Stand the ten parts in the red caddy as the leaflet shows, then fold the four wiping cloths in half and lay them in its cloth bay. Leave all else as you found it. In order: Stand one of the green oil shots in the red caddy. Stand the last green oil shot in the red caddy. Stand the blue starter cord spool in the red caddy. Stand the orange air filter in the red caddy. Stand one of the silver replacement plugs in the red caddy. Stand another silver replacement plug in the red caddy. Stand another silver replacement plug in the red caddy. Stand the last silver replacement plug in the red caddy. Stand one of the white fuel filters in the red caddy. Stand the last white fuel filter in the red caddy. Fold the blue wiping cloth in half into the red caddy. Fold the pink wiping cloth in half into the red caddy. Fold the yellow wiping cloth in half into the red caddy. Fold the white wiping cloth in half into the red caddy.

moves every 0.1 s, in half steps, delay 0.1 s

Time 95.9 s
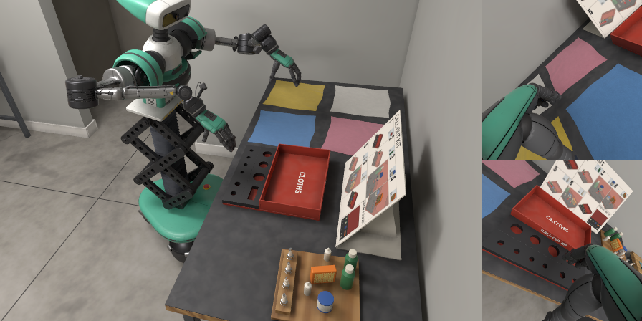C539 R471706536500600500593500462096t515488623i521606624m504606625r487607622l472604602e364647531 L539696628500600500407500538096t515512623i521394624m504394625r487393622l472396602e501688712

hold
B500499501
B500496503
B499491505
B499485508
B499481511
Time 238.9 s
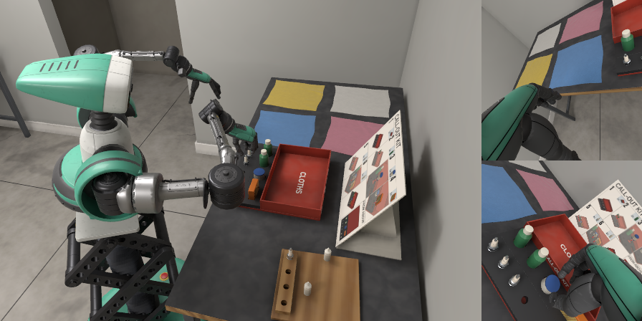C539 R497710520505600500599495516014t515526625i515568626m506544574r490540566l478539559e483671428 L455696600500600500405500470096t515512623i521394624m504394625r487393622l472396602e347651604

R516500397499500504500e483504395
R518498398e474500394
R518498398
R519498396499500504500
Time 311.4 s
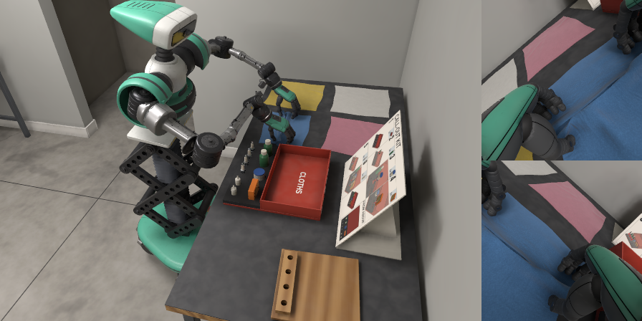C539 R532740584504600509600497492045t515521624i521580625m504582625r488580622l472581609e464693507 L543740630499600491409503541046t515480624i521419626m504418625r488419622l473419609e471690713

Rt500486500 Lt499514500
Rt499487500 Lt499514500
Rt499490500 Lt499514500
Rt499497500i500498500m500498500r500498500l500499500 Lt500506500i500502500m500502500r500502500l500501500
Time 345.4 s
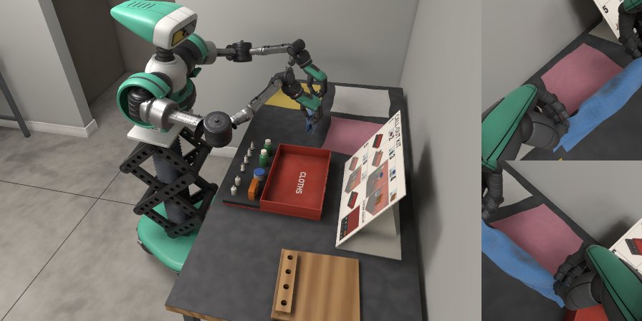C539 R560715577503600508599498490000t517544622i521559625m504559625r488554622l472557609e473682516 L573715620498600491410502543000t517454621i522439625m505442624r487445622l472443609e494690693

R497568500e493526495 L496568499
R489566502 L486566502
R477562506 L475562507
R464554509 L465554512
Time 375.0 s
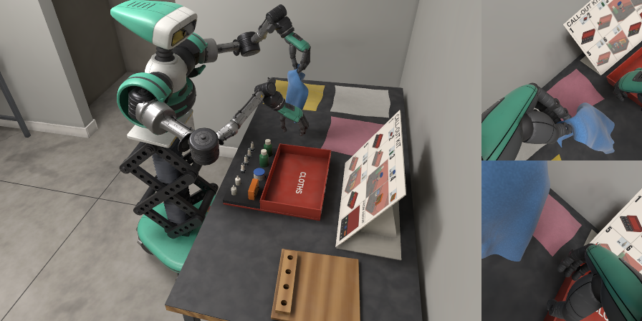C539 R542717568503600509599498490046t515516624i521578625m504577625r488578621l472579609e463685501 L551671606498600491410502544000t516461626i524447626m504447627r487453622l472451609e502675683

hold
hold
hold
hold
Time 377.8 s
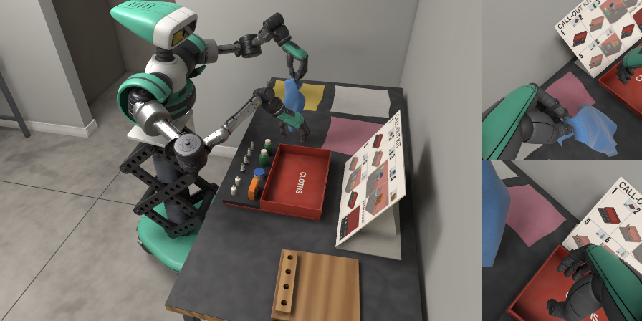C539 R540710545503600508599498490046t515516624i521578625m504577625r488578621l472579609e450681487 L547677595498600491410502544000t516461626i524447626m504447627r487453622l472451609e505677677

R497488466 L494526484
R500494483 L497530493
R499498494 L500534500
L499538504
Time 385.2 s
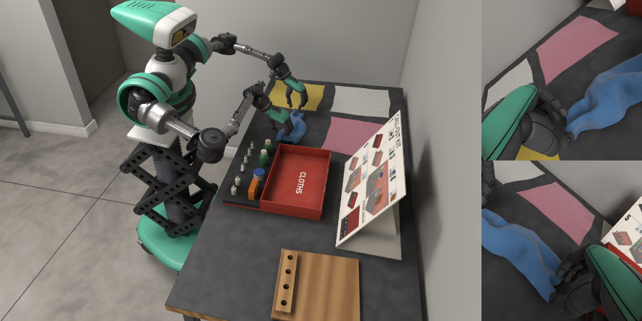C539 R532731586504600508598498481026t515526624i521567625m504568625r488568621l473570609e467692510 L554731634498600492407501536026t515474625i521433625m504433625r487432622l472430609e476685712

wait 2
R500500500
R503502500 L500500500
R504506501 L500502500
R506508499 L500506500
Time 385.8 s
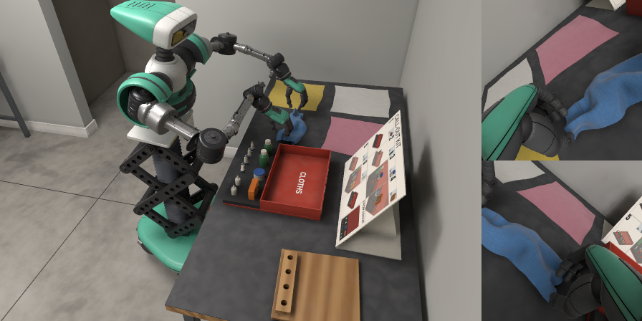C539 R533732586504600508598498481026t515526624i521567625m504568625r488568621l473570609e467692510 L554731634498600492407501536027t515474625i521433625m504433625r487432622l472430609e476685712

R506510499499500502500 L500508500498500499500
R507514500 L499508502
R507518500 L497510500
R504518498 L497512500500498500500
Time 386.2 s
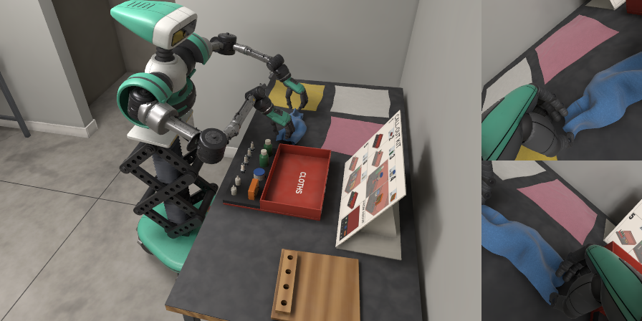C539 R534736586503600508598498481026t515526624i521567625m504568625r488568621l473570609e467693511 L554734634499600491407502536027t515474625i521433625m504433625r487432622l472430609e475686712

R501518498 L500510500
R500516500 L500508500e502496501
R500514500 L500508500
R500512500 L500506500
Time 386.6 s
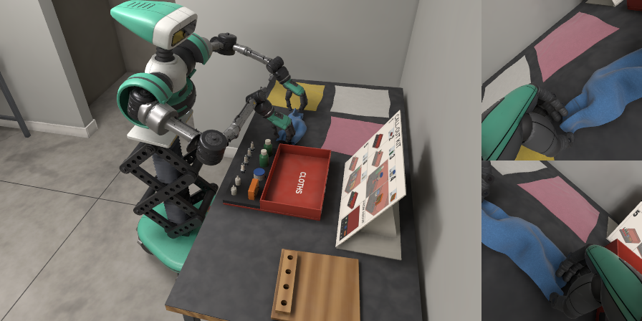C539 R534739586503600508598498481026t515526624i521567625m504568625r488568621l473570609e467695512 L554735634499600491406502535027t515474625i521433625m504433625r487432622l472430609e475685712

hold
R498504499
Rt500502500i500498500m500498500r500498500l500498500 L500500500t500498500i500502500m500502500r500502500l500502500
Rt500505499m500499500r500495500l500495500 Lt500494499i500503500m500501500
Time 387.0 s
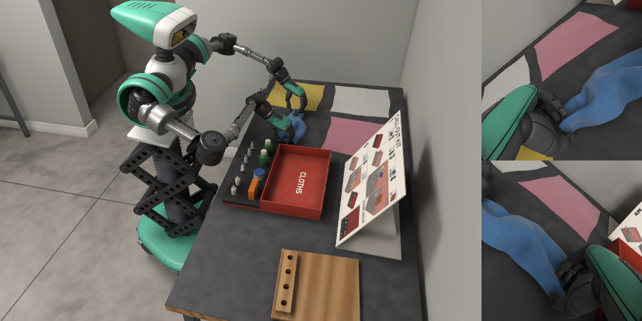C539 R534739586504600508598498481026t515526624i521567625m504567625r488568621l473569609e466695511 L554736634499600491406502535026t515474625i521433625m504433625r487432622l472430609e475686712

R500502500t501512497i500495499m500498499r500495500 Lt500498500i500502500m500501500
Rt501517496i499492498m500496499r500496500l500496500
Lt500500501i500501500m500502500r500502500l500502500
Ri500495499m500496500r500498500l500498500 Lt500497499i500503499m500501500r500506500l500506500
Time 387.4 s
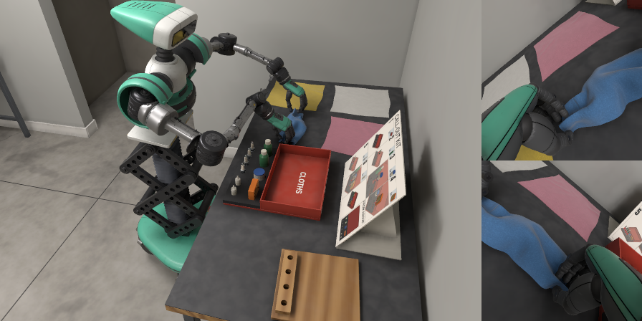C539 R534740586503600508598498481005t516542621i520560624m504563624r488562621l472564609e466695511 L554736634499600491406502535022t515471625i521435625m504434625r487434622l472432609e475686712

Rt500504499i500496499m500497500r500497500l500497500 Lt500498500i500503500m500501500r500503500l500502500
Rt500504499i500495499m500496500r500497500l500497500 Lt500497499i500501500r500505500l500505500
Ri500495499r500497500l500497500 Lt500492498i500503499m500502499
Rr500497500l500498500 Lt501486496i500506498m500504499
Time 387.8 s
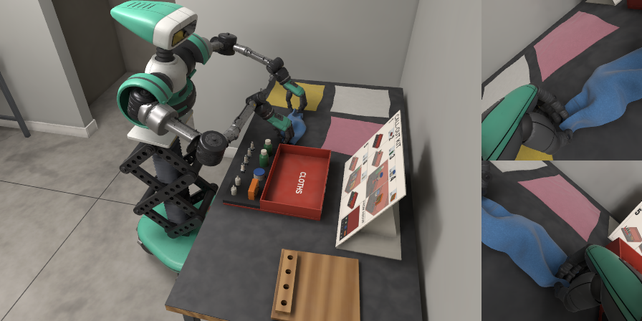C539 R534740586503600508598498481001t516543621i521559624m504560624r488559621l472561609e466695512 L554736634499600491406502535015t515467624i521438625m504436625r487440622l472437609e475686712

Rt500504499i500495499m500497499l500498500 Lt501485495i499507498
Rt501505498i500494498m500497499r500498500l500498500 Lm500503499r500501500l500501500
Rt501506498m500497499 Lt501493498i500505499
Ri500493498m500497499r500499500 Lr500501500l500502500
Li500506498m500502500r500502500
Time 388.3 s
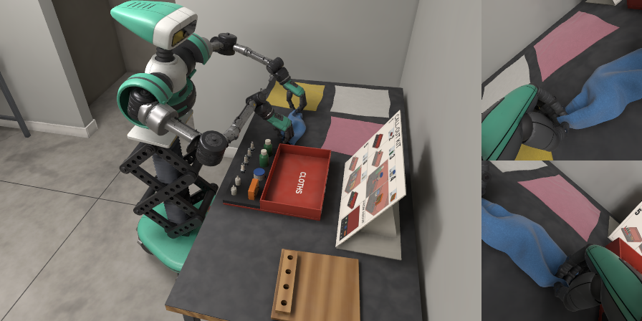C539 R534740586503600508598498481000t517543621i521559624m504558624r488556621l472558609e466695512 L554736634499600491406502535002t516457621i521441625m504439624r487441622l472440609e475686712

Rr500499500l500499500 Lt501493498
Rt500507498 Li499507498m500502500l501501500
Ri499493498m500498500 Lm500502500r500501500
Rr500499500 Lt501493497i500508498r500501500l500502500
Rt500507497i499492498m500497500l500499500 Lt501492497m500503499r500502500
Rt500508497r500499500 Li500508497
Ri500491497r500499500l500498500 Li499508497l500501500
Rm501497499r500499500
Rt501509497r500499500
Rr500499500
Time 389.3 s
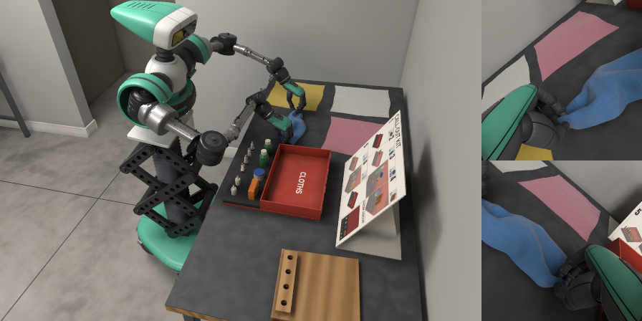C539 R534739586503600508598498481000t517544622i522558625m504557625r488553621l472555609e466695511 L554736634499600491406502535000t516457622i521441625m504442624r487445622l472443609e475686712

hold
Ri499491497
Rt500511495i499489496m500496498 Lt501489496i500510497m500503499
R500496500t501513494m500495498e503492500 L500496500t501488495
R500490500i499488496r500499500l501499500e503490500 L500490500
R501480498e503488500 L500480500t501487495i499511496m500504499r500501500l500501500
R501470498 L502472501
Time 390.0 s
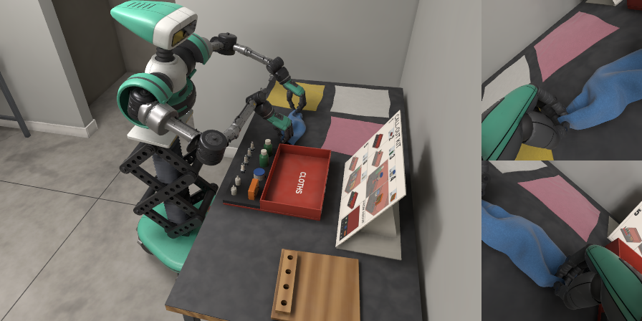C539 R534738586503600508598498481000t517544622i521558625m504556624r488553621l472555609e467694511 L554735634499600491406502535000t516456622i522441625m504442624r487445622l472443609e475685712

R503456495i499488496 L502462501
R506448495501502498500t501514494 L502454501t501486494i499512496r500501500
R508446496 L503448502500502500500
R509444494500500500500m500496498l500499500 L503446502l500501500
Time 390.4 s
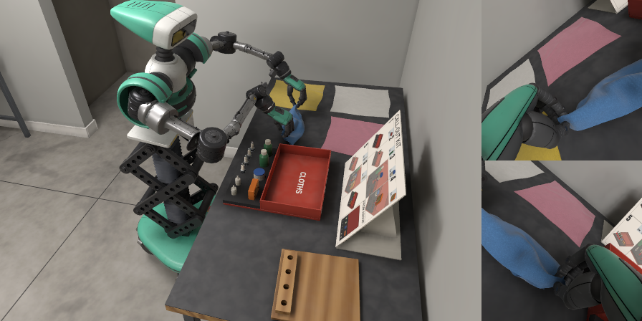C539 R535729585504600508598498480000t517544622i521558625m504556624r488552621l473554609e468690511 L554726635499600491406502535000t516456622i521441625m503442624r487446622l472444609e476683712

R509444494r500499500 L504446501m501504499
R512442494e510468500 L506446499i499513496
R513444492 L506446502
R513444492 L506446502m500504498r500501500
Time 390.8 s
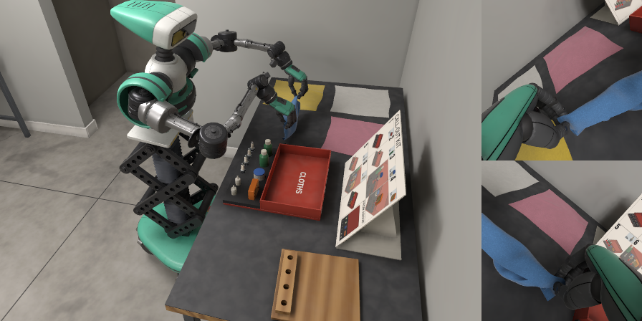C539 R538717584504600508598498481000t517544622i521558625m504555624r488551621l473553609e470684511 L555715635499600491407502536000t516456622i521441626m504443625r487447622l472445609e478682711

R512444494 L506446502t502485494l500501500
R510442492 L504446501i500513495m500504498
R510442492 L506446499
R509444494 L507446500
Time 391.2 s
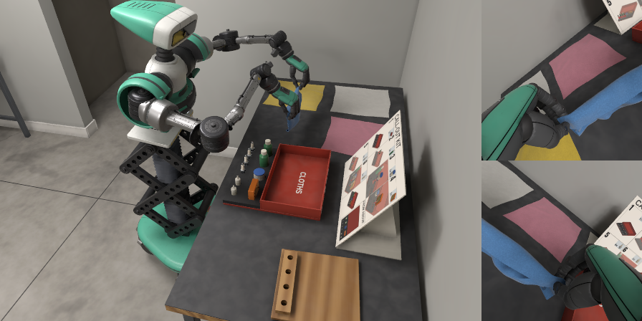C539 R540705582504600508598498481000t517544622i521558625m504555624r488551621l473553609e471679512 L556703635499600491407502536000t516457622i521441626m504443624r487447622l472446609e481680709

R511444495 L507446500
R511444495e505466506 L507446500
R508442496 L508446499
R505442496 L508446499
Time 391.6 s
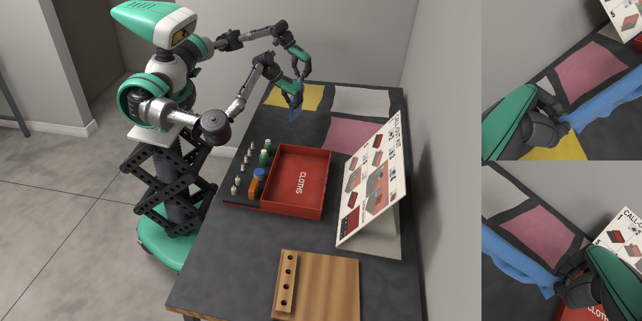C539 R542693581504600508598498480000t517544622i521558625m504555624r488551621l473553609e473672513 L558692635498600491407502536000t516456623i522441626m504444624r487448622l472446609e485679706

R507446497 L507448497
R510446497 L508452499
R508456496 L507460500
R504464498 L504468501
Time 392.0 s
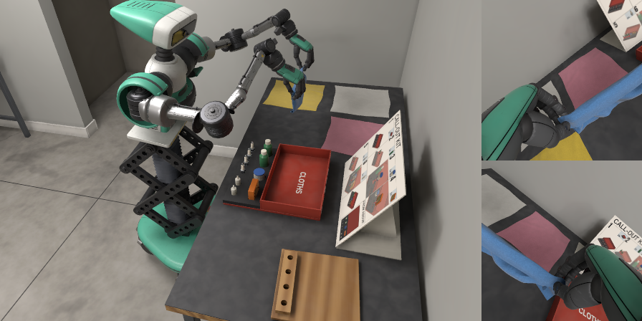C539 R544682580504600508598498480000t517544622i521558625m504555624r488551621l473553609e474667516 L560681635498600491407502536000t516456623i522441626m504444624r487448622l472446609e489677702

R501474498 L503476500
R501484498 L501486498
R501494498 L500494500
L500498500
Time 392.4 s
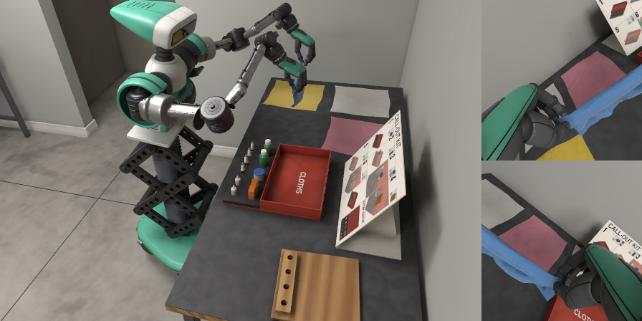C539 R545677580504600508598498480000t517544622i521558625m504555624r488551621l473553609e474665517 L560677635498600491407502536000t516456623i522441626m504444624r487448622l472446609e491676701

hold
hold
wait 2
R453470511 L452470513
R429450518e494474491 L427450520e473476532
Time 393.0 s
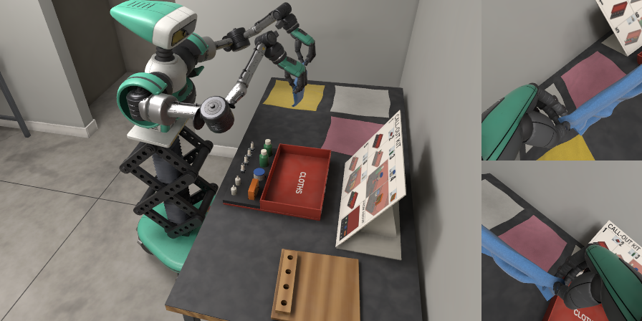C539 R542676580504600508598498480000t517544622i521558626m504555624r488551621l473553609e474665516 L557676635498600491407501536000t516456623i522441626m504444624r487447622l472446609e489676702

R511478498 L514478498501500498500e515488486
R621528470 L622528468e564508425
R570520480 L569520478e535504461
R423472519502500501500 L421472518e461488546
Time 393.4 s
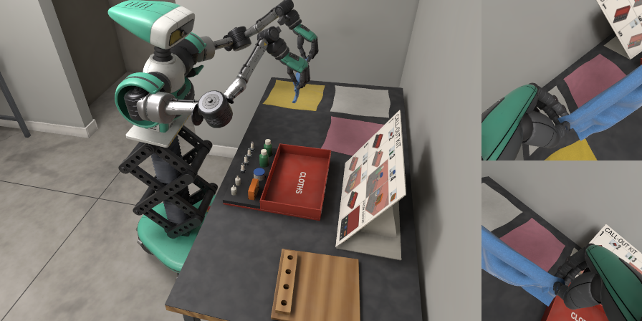C539 R550675578503600508598499480000t517544622i521558626m504555624r488551621l473553609e475663519 L566675633497600491407501536000t516456623i522441626m504444624r487448622l472446609e494675696

R384452529e483470469 L385452532
R507496497e497484498 L506498499
R621546467e512506525 L622546466
R556528483e502504504 L556528483
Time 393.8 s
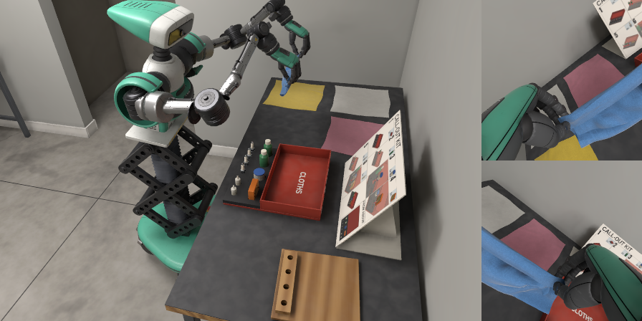C539 R547673579505600508598497481000t517544622i521558626m504555624r488551621l473553609e474660518 L562673634500600491407503536000t516456623i522441626m504444624r487448622l472446609e494674697

R408472523e489488478 L408470523
R384498529e487510469 L384498533
R489608502e497562481 L485608504
R567610481e504552498 L564608481
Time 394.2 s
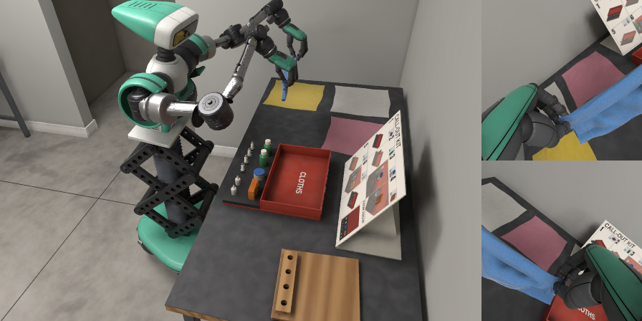C539 R536680582505600508598496481000t517544622i521558626m504555624r488551621l473553609e472664513 L552680637500600491407504535000t516456623i522441626m504444624r487448622l472446609e485676706

R567492481e505488513 L567490481
R527416492 L529414491
R492438501 L493438500
L482478505
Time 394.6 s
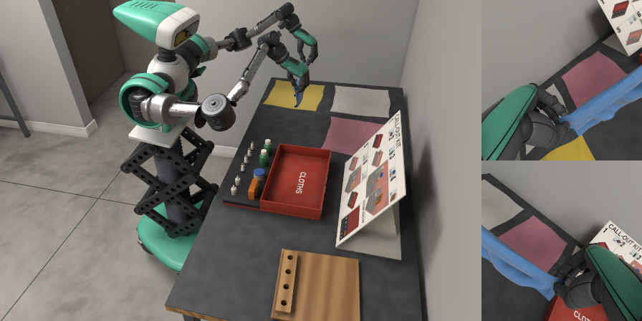C539 R545675580504600508598498481000t517544622i521558626m504555624r488551621l473553609e474661516 L561675635499600491407502536000t516456623i522441626m504444624r487448622l472446609e492675700

hold
hold
hold
hold
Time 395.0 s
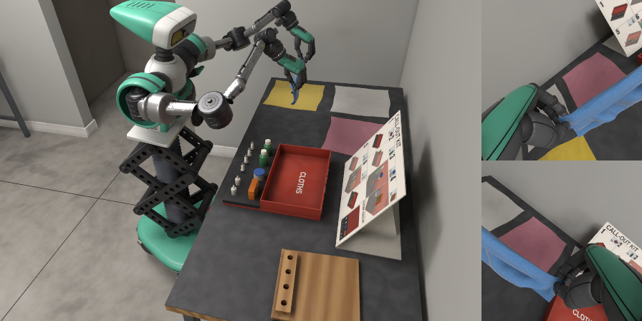C539 R545675580504600508598498480000t517544622i521558626m504555624r488551621l473553609e473661516 L561675635499600491407502536000t516456623i522441626m504444624r487448622l472446609e491675700

R501498498 L501500498
R503500500 L503500500
R504502498
L503502500
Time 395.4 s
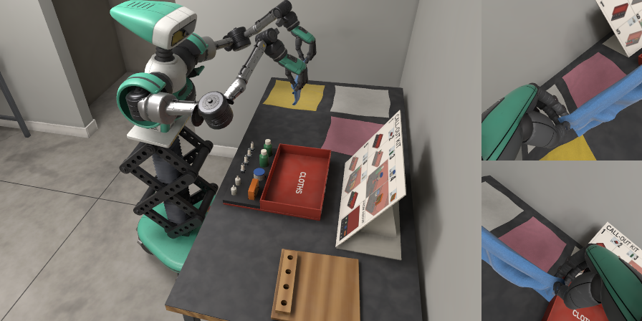C539 R545675580504600508598498481000t517544622i521558626m504555624r488551621l473553609e473661516 L561675635499600491407502536000t516456623i522441626m504444624r487448622l472446609e492675700

R501500498
hold
hold
hold
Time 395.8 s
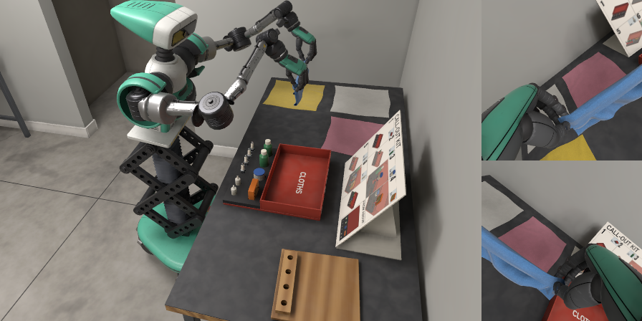C539 R546675579504600508598498480000t517544622i521558626m504555624r488551621l473553609e473661516 L561675634499600491407502536000t516456623i522441626m504444624r487448622l472446609e492675700

hold
hold
hold
hold
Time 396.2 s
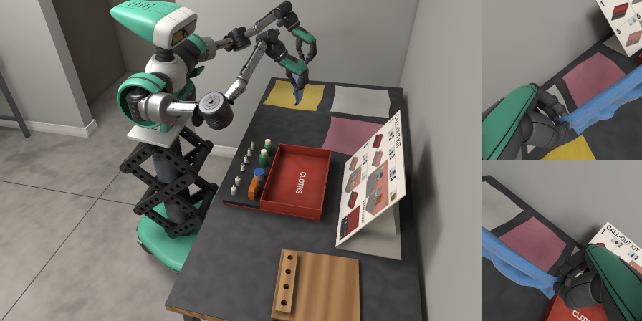C539 R546675579504600508598498480000t517544622i521558626m504555624r488551621l473553609e473661516 L561675634499600491407502536000t516456623i522441626m504444624r487448622l472446609e492675700

hold
hold
R499500502500500503500 L498500499500500503500
R498502503501500506500 L497502498501500506500
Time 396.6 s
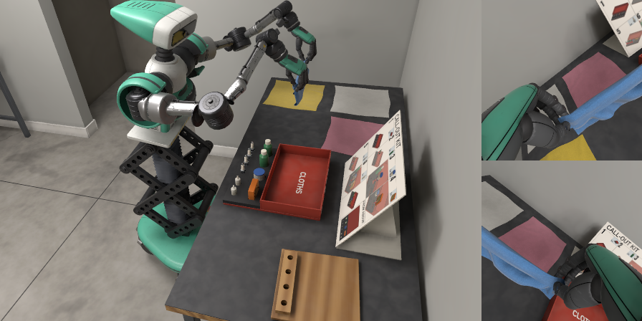C539 R545675580502600508598499480000t517544622i521558626m504555624r488551621l473553609e474661516 L561675634497600492407501536000t516456623i522441626m504444624r487448622l472446609e492675699

R497506505502500511500 L495506497503500510500
R495510507502498514500 L492512497507500515500
R493516510503498519500 L489516495510500521500
R492520511506498526500e506490519 L487518494510502524500
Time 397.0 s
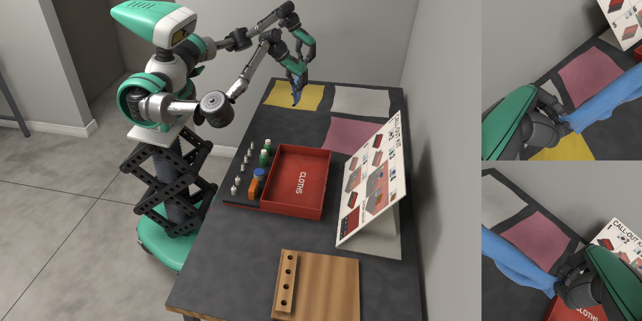C539 R544678581493599510598509481000t517544622i521558625m504555624r488551621l473553609e475661519 L559678634487599496407490536000t516456623i522441626m504444624r487448622l472446609e495675696

R491522513505500531500e507482525 L486520492510502527500
R491520513505500531500e508486527 L486522492513500531500
R490524515506498533500e508490530 L486524492513500531500
R490524515506498533500e507488532 L484524491513502531500m500503499e517486473
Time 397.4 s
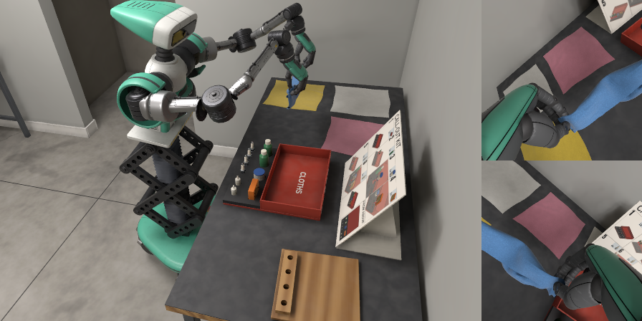C539 R541683584470594514593533483000t516544622i521558625m504555624r488551621l473553609e476658524 L555682633467594504412467534000t516456623i522441626m504444624r487448622l472446609e499674690

R491522513505500531500e509496533 L484524491511502530500e512480479
R492518511506500526500e509502533 L485520494510500527500e511476484
R492520511504500522500e507504529 L486520495508500523500e510484485
R493514510505498518500e504498522 L491514496507500517500t501484493r500501500e508490486
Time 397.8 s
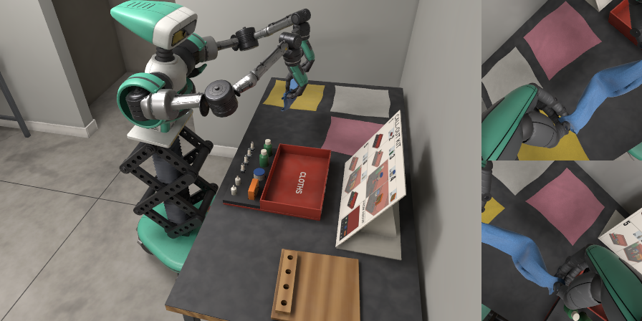C539 R539687587451585518584551485000t516544622i521558625m504555624r488551621l473553609e478658531 L552687631449585511421448532000t516456623i522441626m504445624r487448622l472446609e501670686

R495508507504498512500e501492516 L494508498505500511500e506490492
R498504503500500507500e500492510 L497504498503500507500e502492494
hold
R500498500
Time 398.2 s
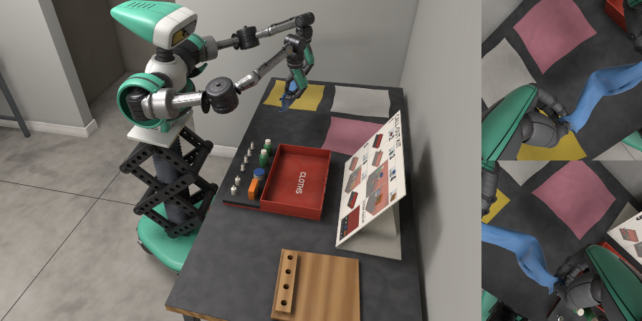C539 R538688588446582518581557486000t516544622i521558625m504555624r488551621l473553609e478657534 L551688631444581513424442530000t516456622i522441626m504445624r487449622l472446609e502668684

hold
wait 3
R497498500 L497498500
R494496501502500501500 L494498501
R493496503 L493496503
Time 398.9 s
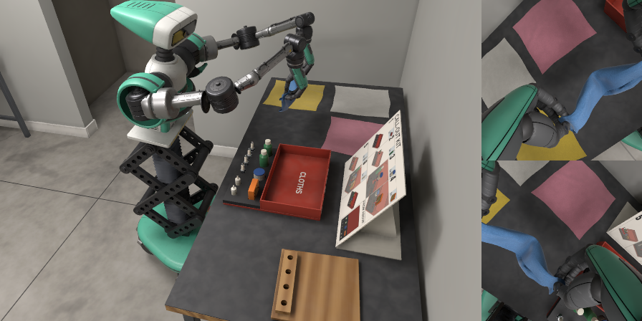C539 R538688588445582518581557486000t516544622i521558625m504555624r488551621l473553609e478657533 L550688631444582513424443530000t516456623i522441626m504445624r487449622l472446609e502668685

hold
R497498500 L497498500
hold
hold
hold
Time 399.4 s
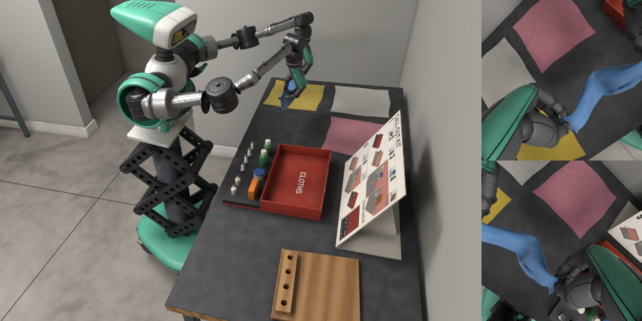C539 R537688588445582519581557486000t516544622i521558625m504555624r488551621l473553609e478657533 L550688631444582513424443530000t516456623i522441626m504445624r487449622l472446609e502669685

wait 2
R502500494498500499500 L503500495498500499500
R502502487500500497500 L507502490498500496500e500492500
R504502473499500494500 L511504481497500493500e500486500
R508504461499500492500 L515504471495500489500e503488495
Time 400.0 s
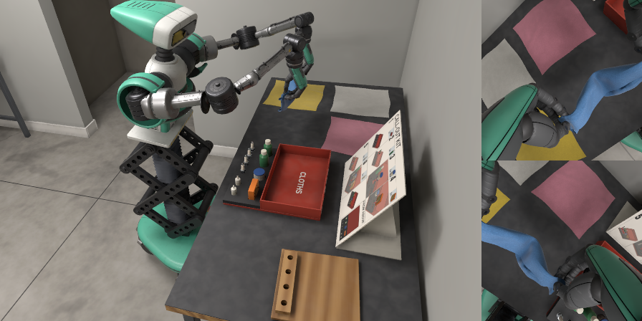C539 R538688586446582518582556486000t516544622i521558625m504555624r488551621l473553609e478657530 L551688630445583512423444531000t516456623i522441626m504445624r487449622l472446609e502667685

R509506445498500489500 L517506458494500484500
R510506434498500486500 L517508448492500480500
R507506427497500483500 L512510438493500485500
R504506425499500484500e474506433 L508508432496500492500
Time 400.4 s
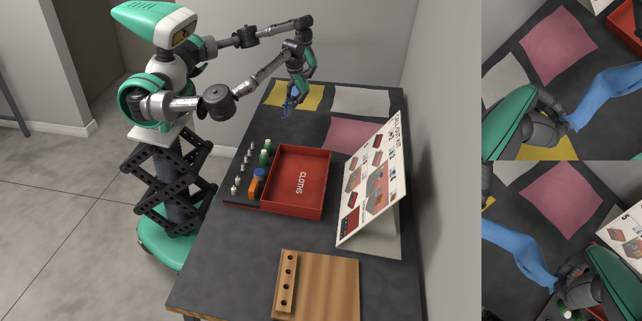C539 R540690574454587517586548485000t516544622i521558625m504555624r488551621l473553609e474659519 L555690621455589509417455533000t516456622i522441626m504445624r487449622l472446609e503668682

R502506423500500490500e472504439 L500506430498500496500
R498506423499500494500 L493506429
R492508424 L490506430
R489504424 L488504430
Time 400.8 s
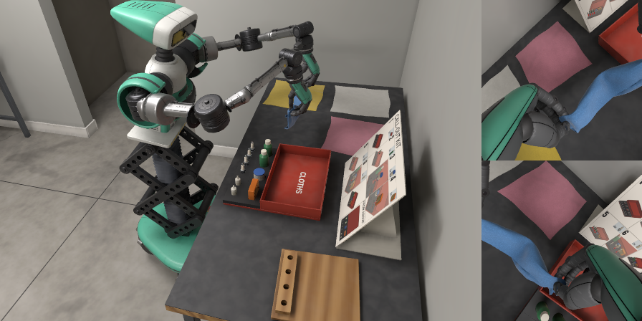C539 R540691558461591516590542484000t516544622i521558625m504555624r488551621l473553609e469661507 L555692606457590508416457534000t516456622i522441626m504445624r487449622l472446609e507668672

R485504424 L485504431
R482504424 L482504431
R482504424 L483502430
R484504425e468502463 L485502431
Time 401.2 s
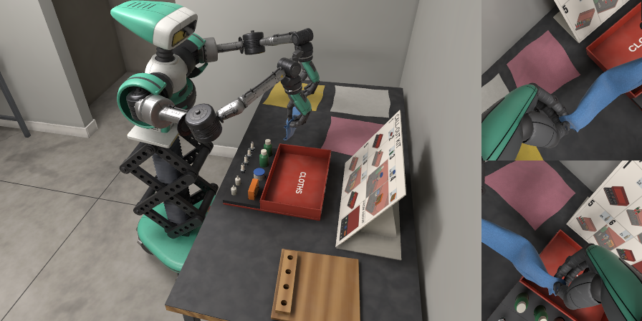C539 R537692542461591516590542484000t516544622i521558625m504555624r488551621l473553609e462663497 L551693591457590508416457534000t516456622i522441626m504445624r487449622l472446609e509668662

R484504425e466500464 L485504431
R484504425e467502467 L485504431
R482504424 L485504431
R484504425 L485504431
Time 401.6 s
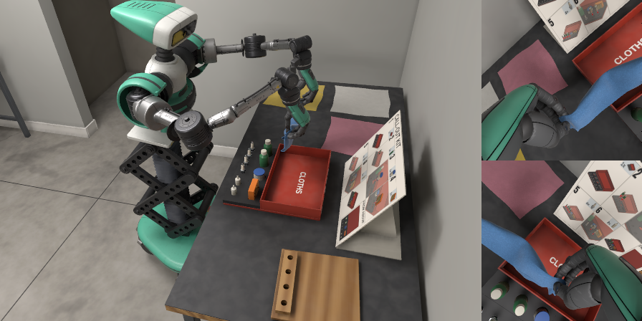C539 R534693526460590516589542484000t516544622i521558625m504555624r488551621l473553609e455664490 L548694576457590508416457534000t516456622i522441626m504445624r487449622l472446609e509666650

R484504425 L485504431
R485504424 L485504431e493486444
R483504423 L485502431
R482504424 L485504431
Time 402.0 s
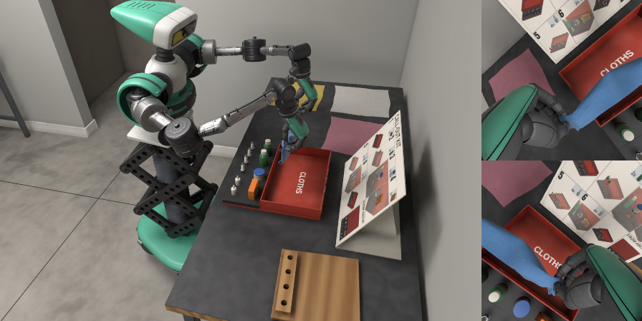C539 R530695509460590516589542484000t516544622i521558625m504555624r488551621l473553609e448666485 L545695561457590508416457534000t516456622i522441626m504445624r487449622l472446609e508664637

R483508427 L484514432
R485518431e474502484 L485524438
R487534445 L489538456
R490548461 L492548473
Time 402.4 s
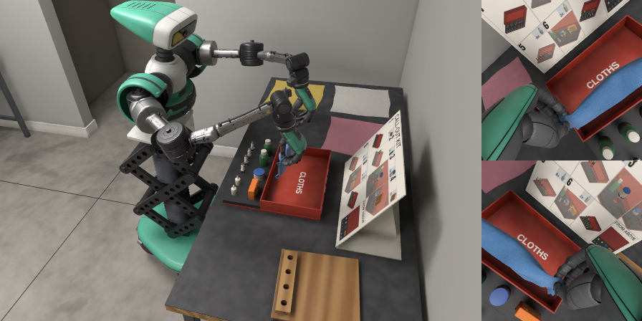C539 R527697494460590516589542484000t516544622i521558625m504555624r488551621l473553609e443667482 L542698547457590508416457534000t516456622i522441626m504445624r487449622l472446609e504665626

R494552481 L495550487
R497544493 L500540497
R498530499 L499526502
R499518502 L498514503
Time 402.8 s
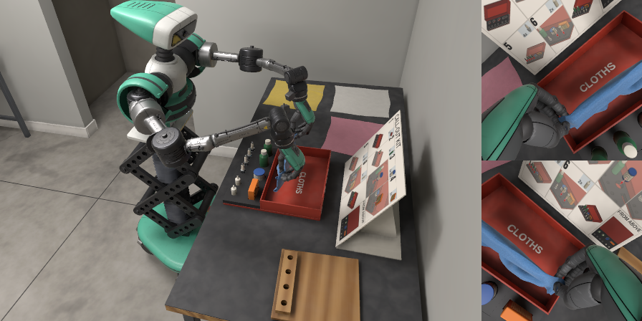C539 R526708490460590515589542484000t516544622i521558625m504555624r488551621l473553609e440670480 L541708545457590508416457534000t516456622i522441626m504445624r487449622l472446609e504669625

R499508502 L499506502
hold
hold
hold
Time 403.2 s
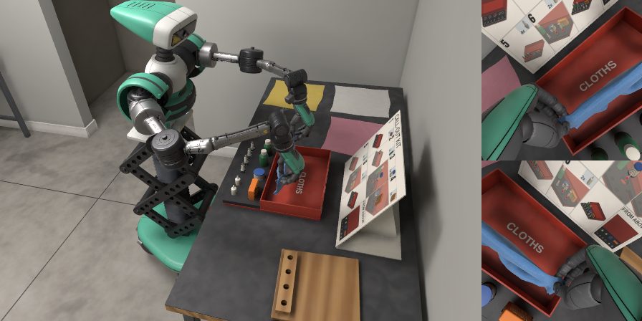C539 R526709490460590515589542484000t516544622i521558625m504555624r488551621l473553609e440671480 L541709545457590508416457534000t516456622i522441626m504445624r487449622l472446609e505670626

hold
hold
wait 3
R500502500 L499502502
R499504502 L499506502
